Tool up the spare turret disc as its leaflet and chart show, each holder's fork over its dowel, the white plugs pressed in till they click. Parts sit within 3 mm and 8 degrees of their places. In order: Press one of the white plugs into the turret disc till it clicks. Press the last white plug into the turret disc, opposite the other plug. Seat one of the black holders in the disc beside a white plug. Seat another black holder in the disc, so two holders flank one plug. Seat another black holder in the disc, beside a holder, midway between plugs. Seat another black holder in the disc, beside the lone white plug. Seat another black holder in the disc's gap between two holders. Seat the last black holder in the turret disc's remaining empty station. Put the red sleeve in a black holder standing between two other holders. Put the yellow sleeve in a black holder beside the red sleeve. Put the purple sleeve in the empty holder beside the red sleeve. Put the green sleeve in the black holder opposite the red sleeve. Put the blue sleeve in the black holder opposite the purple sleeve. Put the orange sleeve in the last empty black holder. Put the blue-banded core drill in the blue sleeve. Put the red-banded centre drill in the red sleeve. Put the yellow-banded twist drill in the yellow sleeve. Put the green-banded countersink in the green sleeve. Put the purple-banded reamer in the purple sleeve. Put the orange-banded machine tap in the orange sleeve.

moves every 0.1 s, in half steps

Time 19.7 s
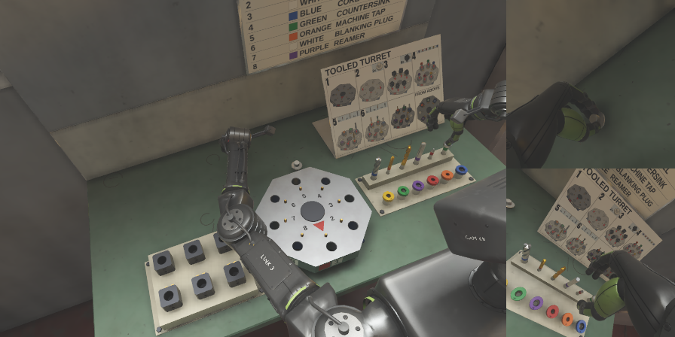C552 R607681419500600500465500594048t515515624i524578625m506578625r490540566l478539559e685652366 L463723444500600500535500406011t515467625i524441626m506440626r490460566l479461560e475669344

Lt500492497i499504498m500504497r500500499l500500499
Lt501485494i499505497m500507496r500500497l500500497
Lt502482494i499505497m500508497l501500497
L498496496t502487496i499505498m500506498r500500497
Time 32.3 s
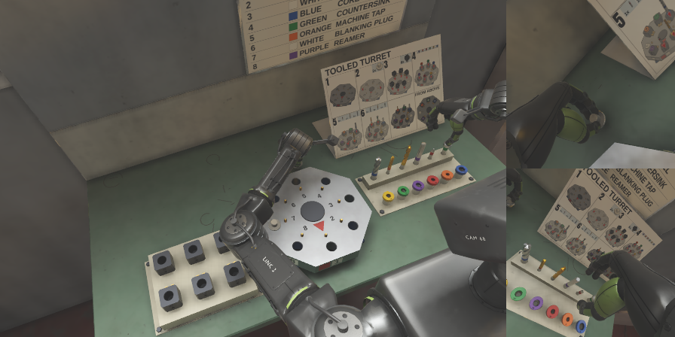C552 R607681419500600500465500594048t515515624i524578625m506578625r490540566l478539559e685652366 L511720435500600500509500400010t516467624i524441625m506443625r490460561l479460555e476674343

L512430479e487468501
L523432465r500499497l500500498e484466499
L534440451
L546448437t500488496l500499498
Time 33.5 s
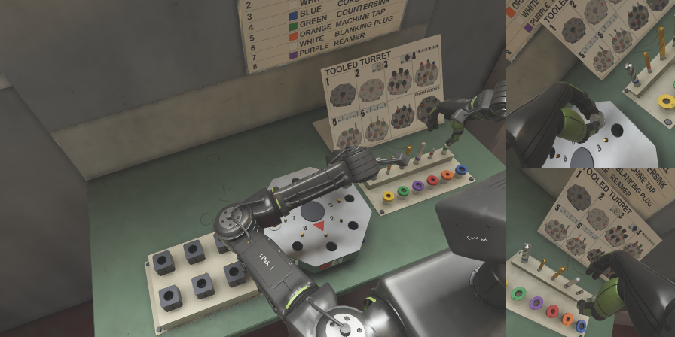C552 R607681419500600500465500594048t515515624i524578625m506578625r490540566l478539559e685652367 L542698395500600501510501400009t515466624i524442625m506443625r490457556l478458551e474667344

L519532474
L506526489
L500514496
L498506496
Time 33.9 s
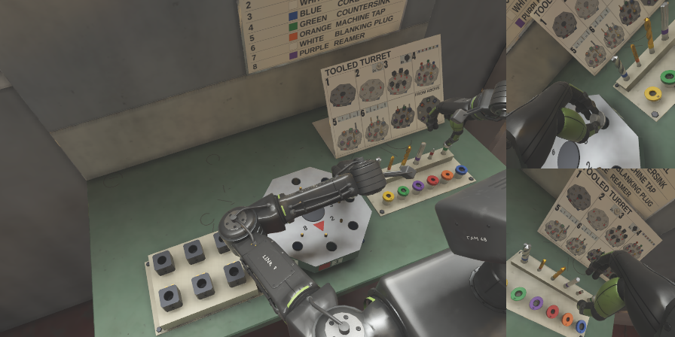C552 R607681419500600500465500594048t515515624i524578625m506578625r490540566l478539559e685652367 L545704392500600500509500400009t515466624i524442625m506443625r490457556l478458551e475671344

hold
hold
hold
L501500497
L501504497
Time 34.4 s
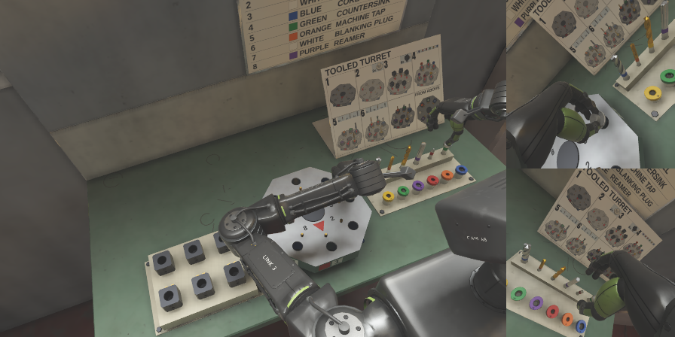C552 R607681419500600500465500594048t515515624i524578625m506578625r490540566l478539559e685652367 L545704392500600500509500400009t515466624i524442625m506443625r490457556l478458551e475671344

L500512496
L498516496
L498516496
L499512498
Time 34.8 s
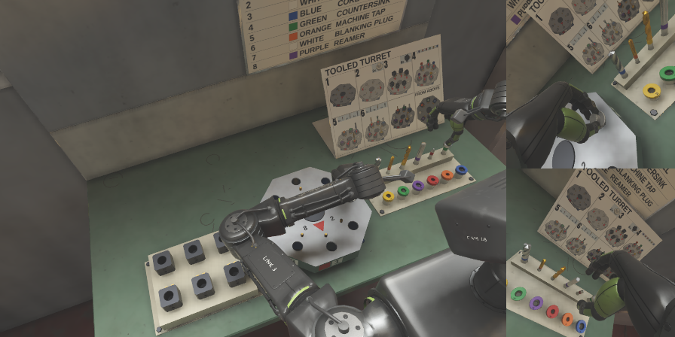C552 R607681419500600500465500594048t515515624i524578625m506578625r490540566l478539559e685652367 L545707392500600500510500400009t515466624i524442625m506443625r490457556l478458551e475673343

L501510497
L501512497
L501514497e500500500
L501510497
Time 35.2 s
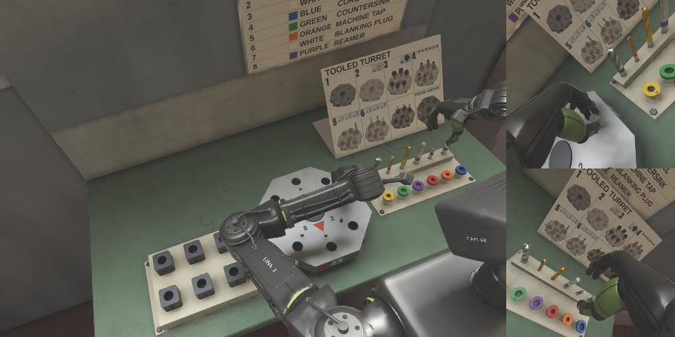C552 R607681419500600500465500594048t515515624i524578625m506578625r490540566l478539559e685652367 L545709392500600500509500400009t514467624i523442625m506443625r490457556l478458551e475674343

L500512496
L498514496t503483494i499506498m500509495
L501516497
hold
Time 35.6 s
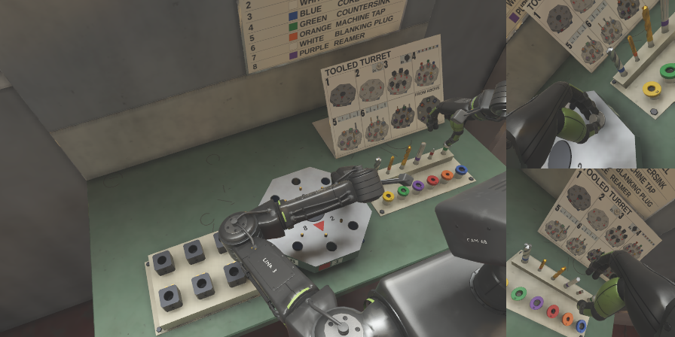C552 R607681418500600500465500594048t515515624i524578625m506578625r490540566l478539559e685652367 L545710392500600501510501400009t515467624i524442625m506443624r490457556l478458551e475674343

L500508496t502482494m499508497
L500500496
L501490497
L501484497
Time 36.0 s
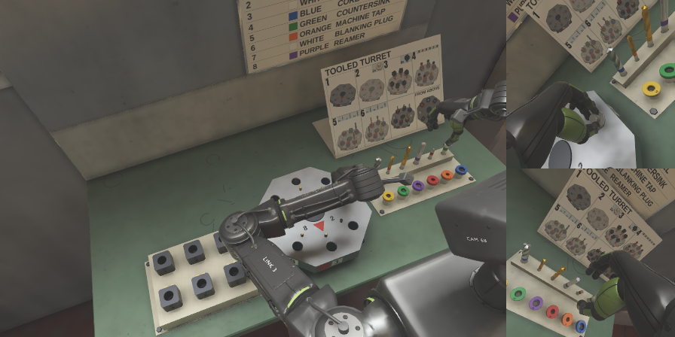C552 R607681419500600500465500594048t515515624i524578625m506578625r490540566l478539559e685652367 L545709392500600500509500400009t514467624i524442625m505443625r490457556l478458551e475674343

hold
hold
hold
hold
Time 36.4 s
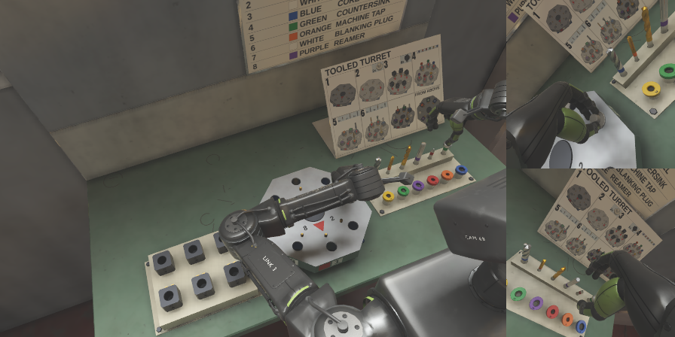C552 R607681419500600500465500594048t515515624i524578625m506578625r490540566l478539559e685652366 L545709392500600500509500400009t514466624i524442625m505443625r490457556l478458551e475673343

L499486498t502487496i499506498m500507497
Lt501496499i500502499m500502499
Lt500501500i500499500m500499500
Lt500503500i500496500m500496500
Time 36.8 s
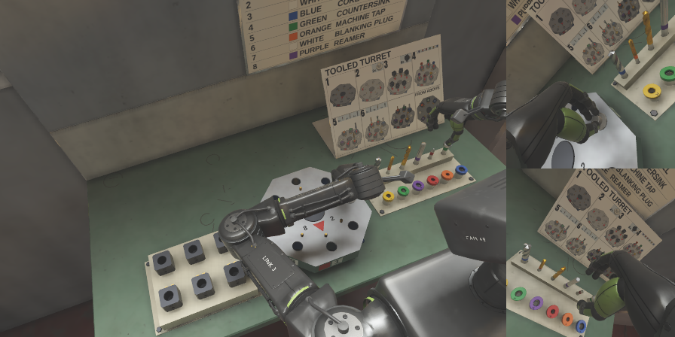C552 R607681419500600500465500594048t515515624i524578625m506578625r490540566l478539559e685652366 L545707392500600501509501400007t515465624i524443624m505444625r490457556l478458551e475673343

Lt500507500i500493501m500494500
L498500496t500517501i500483501m500482500r500502504l500500503
L498490496t501524500i500476500m500476500l500501503
L496476495t500519500m501478500r500502507l501502506
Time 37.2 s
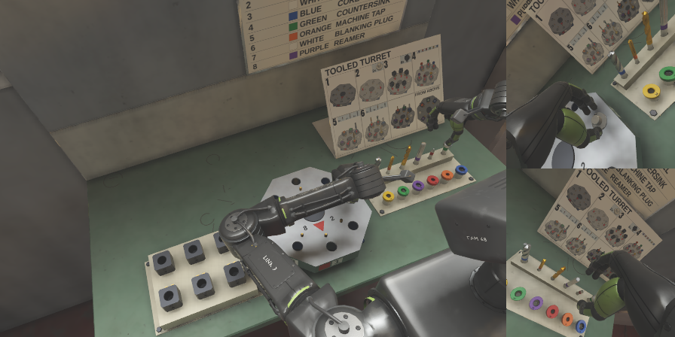C552 R607681419500600500465500594048t515515624i524578625m506578625r490540566l478539559e685652367 L545706392500600500509500400039t515481625i524426626m505427626r490459558l478459553e475672343

L492460493t500511500i500488500
L486450489500498500500t500504500r500500504l500500503
L466458478500494500500r500500502l500500502
L442470465500488500500r500500502l500500502e459482473
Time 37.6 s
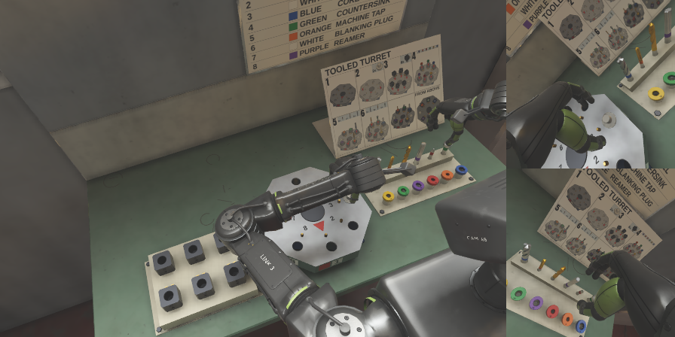C552 R607681419500600500465500594048t515515624i524578625m506578625r490540566l478539559e685652367 L542698389500600500512500401063t515492624i524414626m506414625r490459564l478460558e473668343

L422482457500480500500r500500502e448484460
L413494450500472500500e440470451
L418500452498466501500l500501501e443456454
L426500455498464501500e455446459
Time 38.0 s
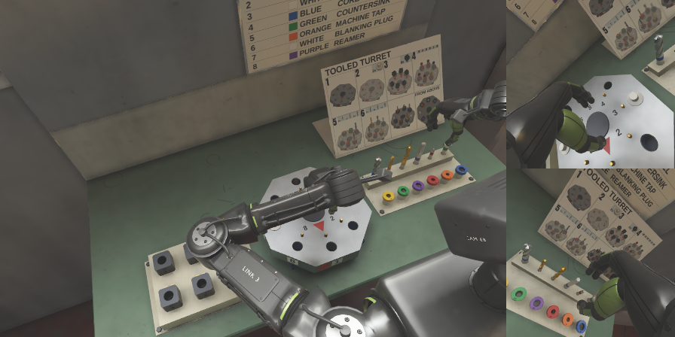C552 R607681419500600500465500594048t515515624i524578625m506578625r490540566l478539559e685652367 L524696380500600501531500405063t515492624i524414626m506414625r490459566l479461559e460662332

L430500458498464501500e461448459
L428502459498464501500e465454454
L428500459500462500500e464456451
L427502457500462500500e469466448
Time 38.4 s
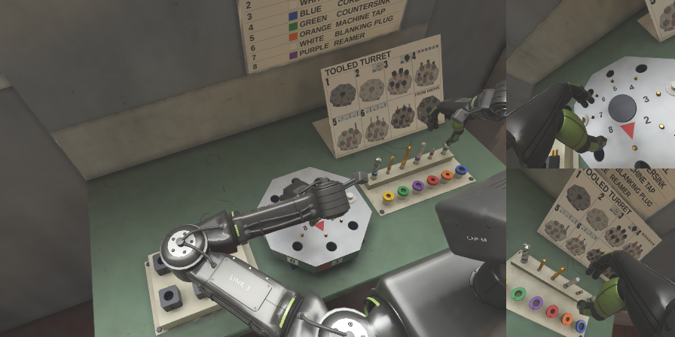C552 R607681419499600500465500594048t515515624i524578625m506578625r490540566l478539559e685652366 L508696371500600501557500418063t515492624i524414626m506414625r490459566l478461560e451651322

L427502457498464501500e470472446
L428500459498464501500e475480446
L430500458500464500500e475494441
L430502458500464500500e478498439
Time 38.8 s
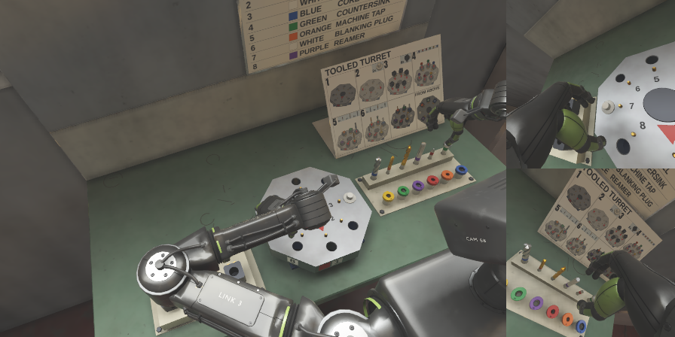C552 R607681419500600500465500594048t515515624i524578625m506578625r490540566l478539559e685652366 L493697362501600500577500437063t515492624i524414626m506414625r490459566l478461560e444647309

L428502459501464502500
L428502459498464501500
L428500459498464501500
L430500460500464500500
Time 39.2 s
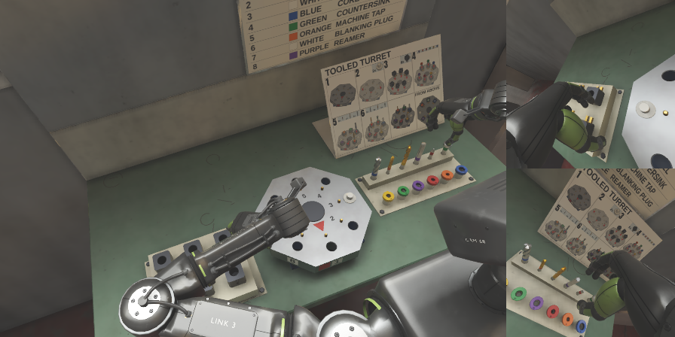C552 R607681419500600500465500594048t515515624i524578625m506578625r490540566l478539559e685652367 L476698353500600500592500460063t515492624i524414626m506414625r490459566l478461560e440648294

L430502460500462500500
L430502458500462500500
L430500458501464502500
L430500458499464503500
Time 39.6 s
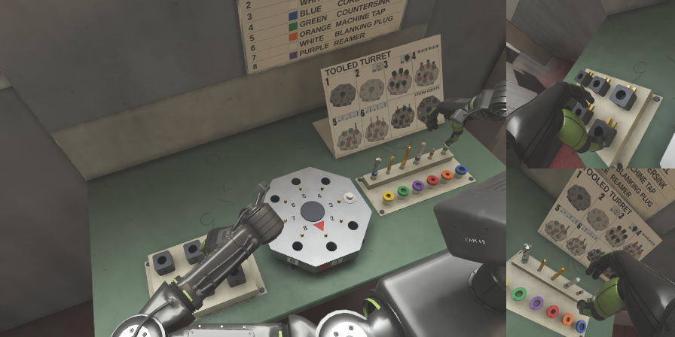C552 R607681419500600500465500594048t515515624i524578625m506578625r490540566l478539559e685652367 L461698344501600501599500488063t515492624i524414626m506414625r490459566l478461560e439650280

L429502460498464501500
L429502460500464500500
L427502457500464500500
L423502454500464500500
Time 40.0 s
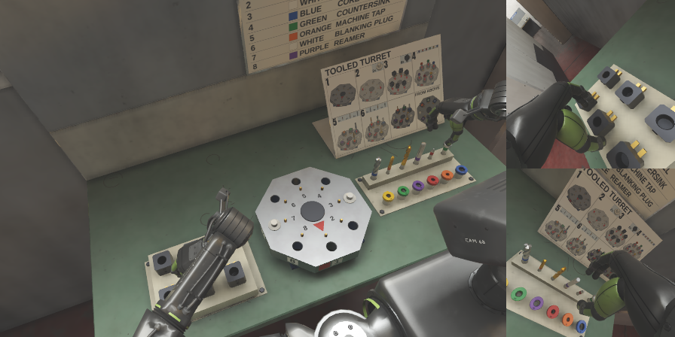C552 R607681419500600500465500594048t515515624i524578625m506578625r490540566l478539559e685652367 L444699335501600500599499516063t515492624i524414626m506414625r490459566l478461560e440651268

L421508453501470502500
L422518455501478502500
L441530464498486501500
L465540477498492501500
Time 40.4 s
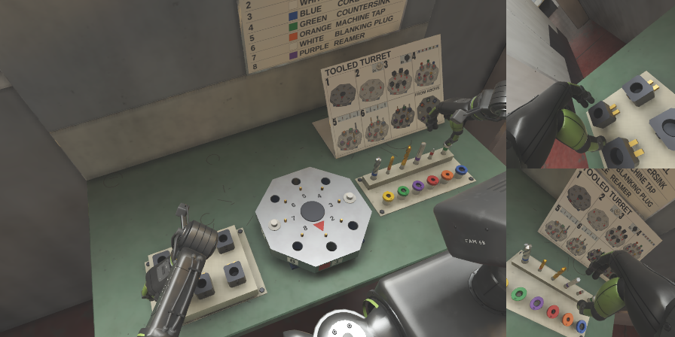C552 R607681419500600500465500594048t515515624i524578625m506578625r490540566l478539559e685652367 L428703325501600500594499533063t515492624i524414626m506414625r490459566l478461560e443651258

L484548490
L496548497
L502534499
L504520498
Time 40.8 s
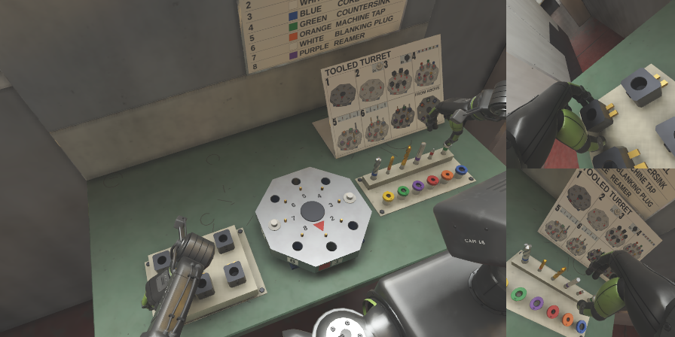C552 R607681419500600500465500594048t515515624i524578625m506578625r490540566l478539559e685652367 L426713324500600500594500535063t515492624i524414626m506414625r490459566l478461560e443652258

L502508499
hold
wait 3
L504498498
hold
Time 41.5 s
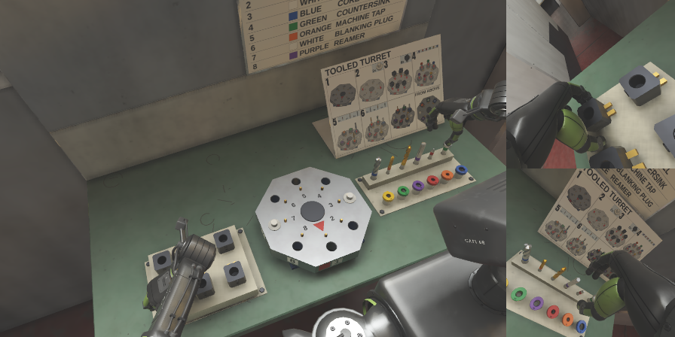C552 R607681419500600500465500594048t515515624i524578625m506578625r490540566l478539559e685652367 L426715324500600500594500534063t515492624i524414626m506414625r490459566l478461560e442652258

L504498498
hold
L502498499
hold
L499498498
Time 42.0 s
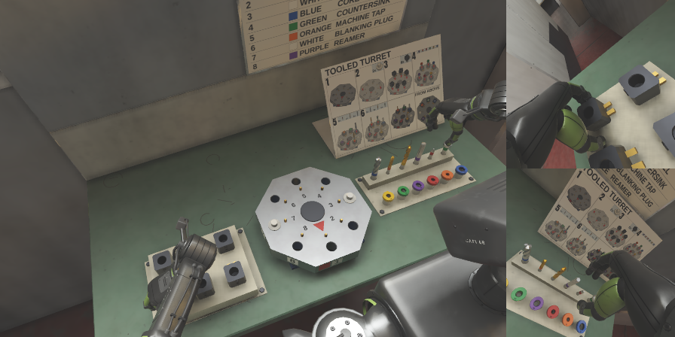C552 R607681419500600500465500594048t515515624i524578625m506578625r490540566l478539559e685652367 L426715324500600500594500534063t515492624i524414626m506414625r490459566l478461560e442652258

L495496498
L490496498
L492496497
L495496498
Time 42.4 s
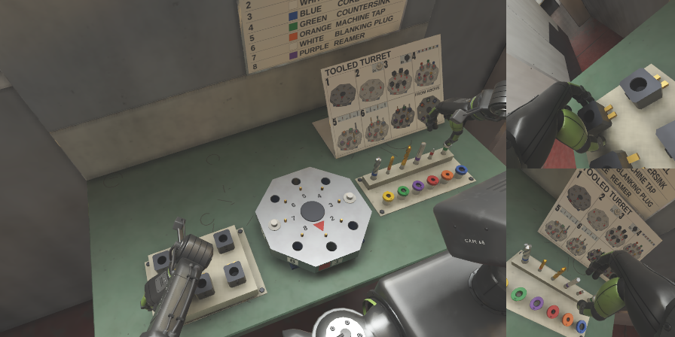C552 R607681419500600500465500594048t515515624i524578625m506578625r490540566l478539559e685652367 L424714324500600500594500534063t515492624i524414626m506414625r490459566l478461560e443652258

hold
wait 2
Lt500495500i500504500m500505500
hold
Lt500495500i500504500m500505500
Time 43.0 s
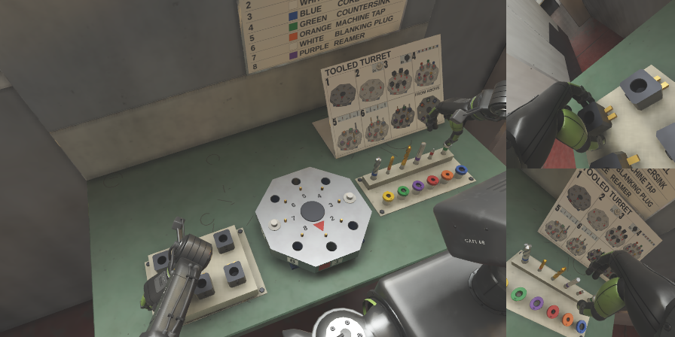C552 R607681419500600500465500594048t515515624i524578625m506578625r490540566l478539559e685652367 L424714324500600500594500534057t515489624i524417626m506418625r490459566l478461560e443652258

Lt500496500i500505500m500505500
Lt500496500m500505500
Lt500496500i500505500m500505500
Lt500496500i500505500m500505500
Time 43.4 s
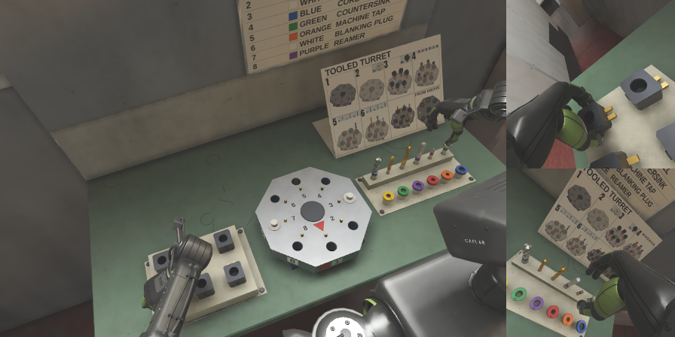C552 R607681419500600500465500594048t515515624i524578625m506578625r490540566l478539559e685652367 L424714324500600500594500534047t515485624i524422626m506423625r490459566l478461560e443652258

Lt500496500i500506500m500501500
Lt500496500i500506500
Lt500495499i499503499m500503499
Lt501485497i499508498m500509497r500500498l501499498
Lt502474494i498513497m499514496r500500497
L504492498t502472493i498515497m499515496l501499497
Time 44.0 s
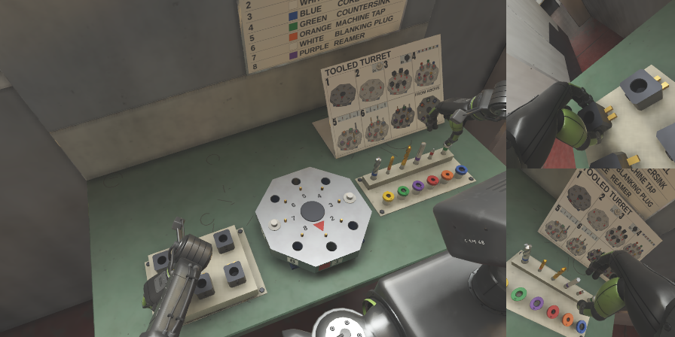C552 R607681419500600500465500594048t515515624i524578625m506578625r490540566l478539559e685652367 L424714324500600500594500534041t515481624i524425625m506425625r490459564l479461558e443652258

L503480496t502472493i498516497m499515496r500500497l501500497
L501458497t502472492r500500497
L502434499l500500498
L506424504501502502500r500500497l500500498
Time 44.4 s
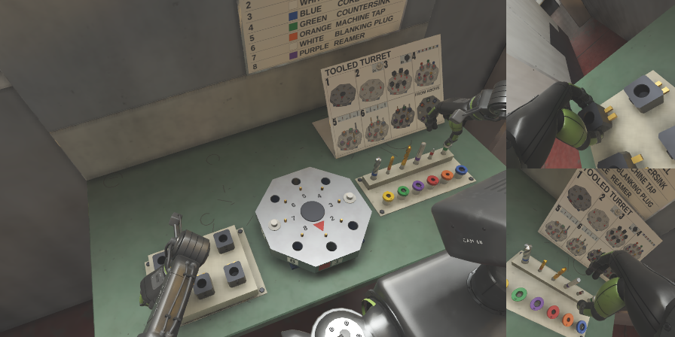C552 R607681419500600500465500594048t515515624i524578625m506578625r490540566l478539559e685652367 L424707324500600500594500535040t515481624i523426626m506426625r490459561l479460555e443651257

L513420509500506500500
L525430521500514500500r500499497l500499498
L536448534500524500500
L542466538500530500500l500499498
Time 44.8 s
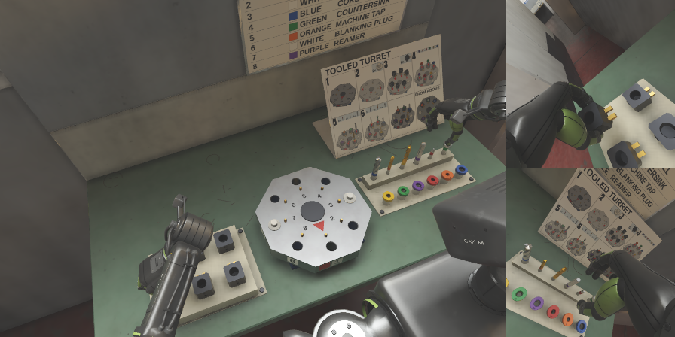C552 R607681419500600500465500594048t515515624i524578625m506578625r490540566l478539559e685652367 L429694329500600500597500524040t515481624i523426626m506426625r490459558l479459553e442650259

L540476539501534502500r499499498l500499498
L538484533500538500500
L537488531502538499500
L537490531502538499500
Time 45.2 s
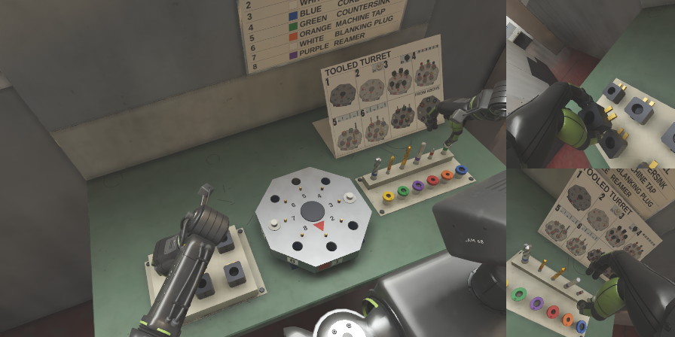C552 R607681419500600500465500594048t515515624i524578625m506578625r490540566l478539559e685652367 L437691337500600500600500497040t515481624i523426626m506426625r490458556l478458551e441650263

L535492532500538500500e498494510
L535492532500536500500e500494509
L535492532500536500500e500496509
L537494531500538500500e500500509
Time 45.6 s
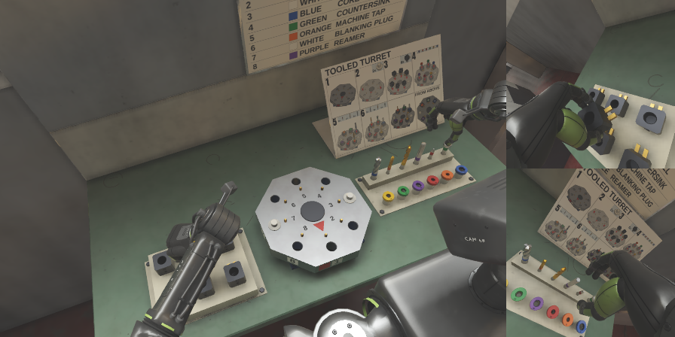C552 R607681419500600500465500594048t515515624i524578625m506578625r490540566l478539559e685652367 L444691345500600500595500468040t515481624i523426626m506426625r490458556l478458551e441649265

L537492531502538499500e500498509
L537492531502538499500e499498512
L535492532501538502500e498496514
L535492532501538502500
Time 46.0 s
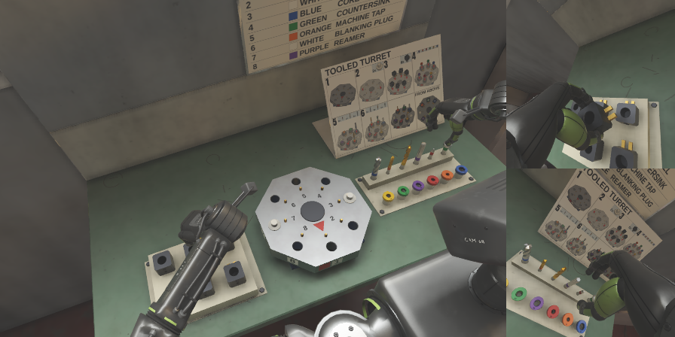C552 R607681419500600500465500594048t515515624i524578625m506578625r490540566l478539559e685652367 L452691352500600500581500442040t515481624i523426626m506426625r490458556l478458551e440649268

L535492532502536499500t501472492i499515496r500499500
L534494530502536499500
L534494530500538500500
L534492530500538500500
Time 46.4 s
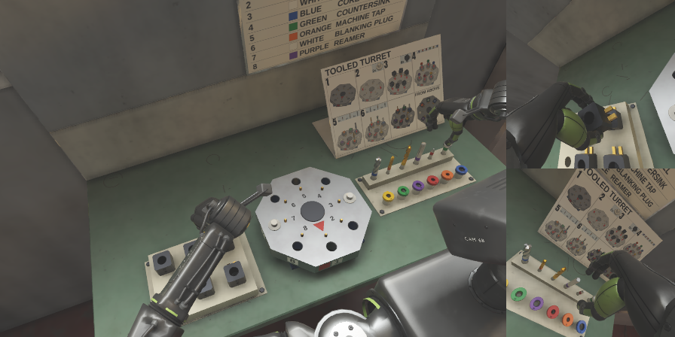C552 R607681419500600500465500594048t515515624i524578625m506578625r490540566l478539559e685652367 L459691360500600500562500421040t514481624i523426625m506426625r490457556l478458551e440649271

L535492532502536499500
L537494531502536499500
L537494531500538500500
L534492530500538500500
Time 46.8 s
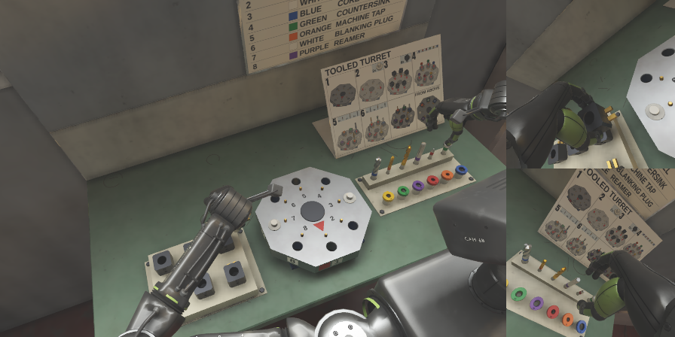C552 R607681419500600500465500594048t515515624i524578625m506578625r490540566l478539559e685652367 L467690367500600500537500407040t514481624i523426625m506426625r490457556l478458551e439649277

L534492530502538499500
L534492530502538499500e502492528
L535492532502538499500
L535492532500536500500
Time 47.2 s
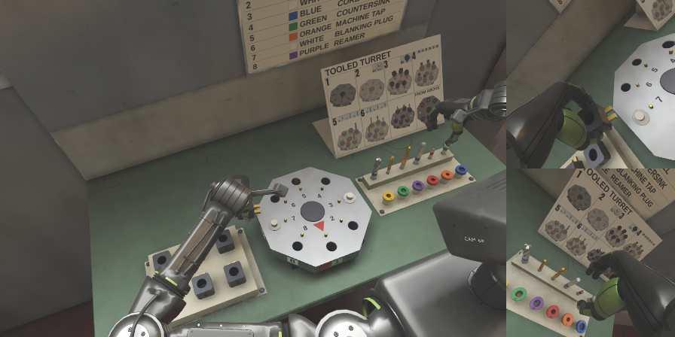C552 R607681419500600500465500594048t515515624i524578625m506578625r490540566l478539559e685652366 L474690375500600500508500400040t514481624i523426625m506426625r490457556l478458551e439648283

L536494530500536500500
L535494532502538499500
L535494532502538499500
L541492536500536500500
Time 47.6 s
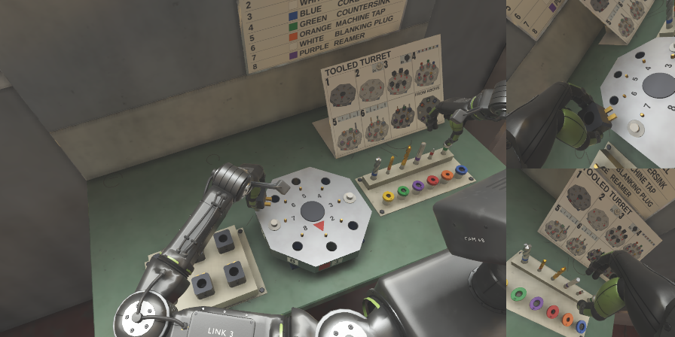C552 R607681419500600500465500594048t515515624i524578625m506578625r490540566l478539559e685652366 L481690383500600500479500402040t514481624i523426625m506426625r490457556l478458551e440649292

L547494544500534500500
L547502544502528499500
L538514535502518499500
L525518521500508500500e511504533
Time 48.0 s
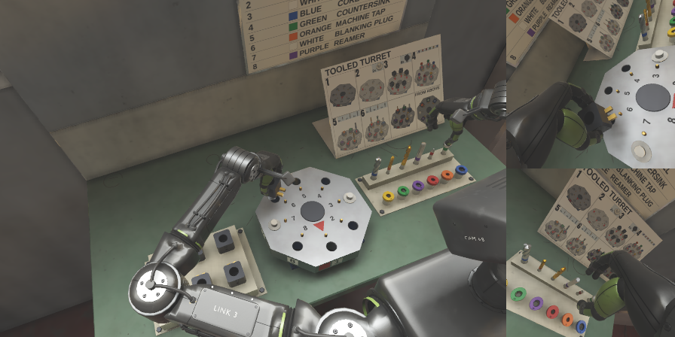C552 R607681419500600500465500594048t515515624i524578625m506578625r490540566l478539559e685652366 L491692392500600500459500409040t514481624i523426625m506426625r490457556l478458551e443650305

L511516506e505502515
L502506499502500499500e502502504
L500500496
hold
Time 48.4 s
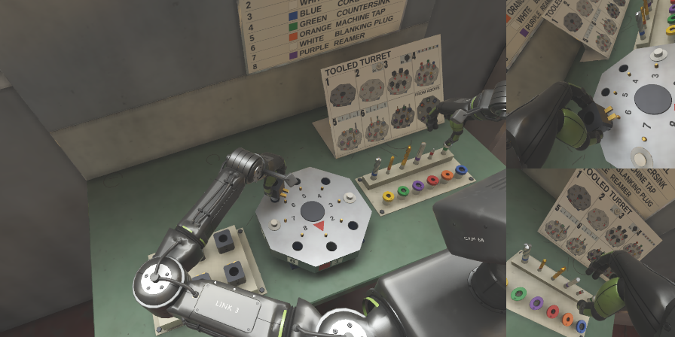C552 R607681419500600500465500594048t515515624i524578625m506578625r490540566l478539559e685652366 L492696394500600500458500409040t514481624i523426625m506426625r490457556l478458551e444650306

hold
hold
L501498502
L499502503
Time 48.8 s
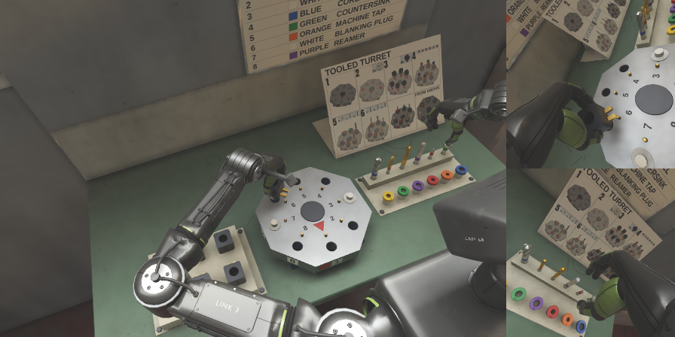C552 R607681419500600500465500594048t515515624i524578625m506578625r490540566l478539559e685652366 L492696394500600500458500409040t514481624i523426625m506426625r490457556l478458551e444651306

L500508500
L500512500
L501518497
L501524497
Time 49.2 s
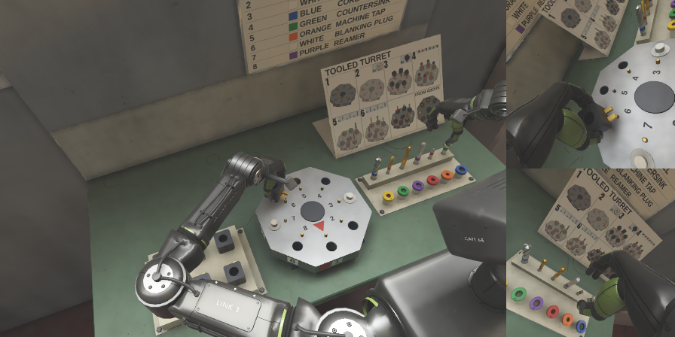C552 R607681419500600500465500594048t515515624i524578625m506578625r490540566l478539559e685652366 L492701394500600500458500409040t514481624i523426625m506426625r490457556l478458551e444652307

L501524497
L501520497
L501514497
L501508497
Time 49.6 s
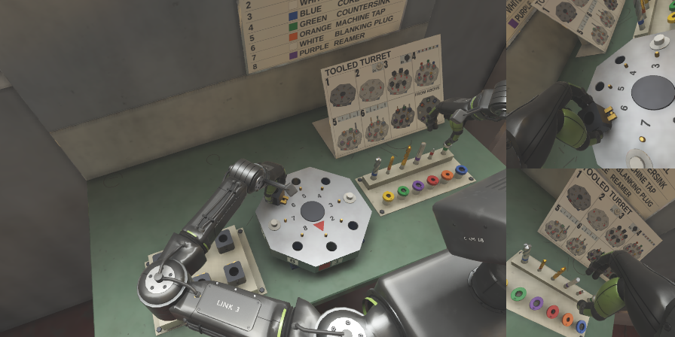C552 R607681419500600500465500594048t515515624i524578625m506578625r490540566l478539559e685652366 L492706394500600500458500409040t514481624i523426625m506426625r490457556l478458551e444655307

L501504497
hold
hold
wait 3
L499494498
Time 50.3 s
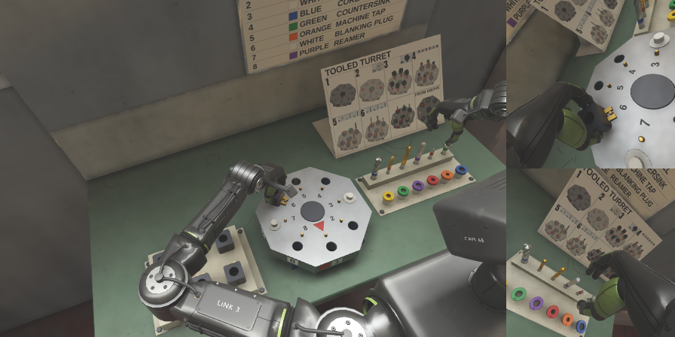C552 R607681419500600500465500594048t515515624i524578625m506578625r490540566l478539559e685652366 L492707394500600500458500409040t514481624i523426625m506426625r490457556l478458551e444655307

hold
hold
L499498498t501485497i500507499m500507498
Lt500501500i500501500m500501500
